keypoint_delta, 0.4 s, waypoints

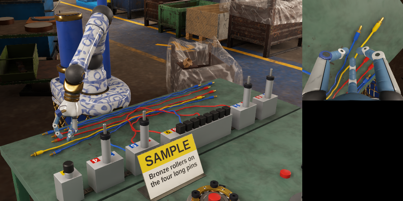R -342 706 1258, -19 97 -18, -69 0 73, 24, tips 0 -20 147, 17 10 147, -18 10 147. Base. Camera 764, 0 40 91, 100 1 0

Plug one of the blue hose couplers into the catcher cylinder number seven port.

R493509495498500502503500494t500500501i500500500m500500500 B500500500
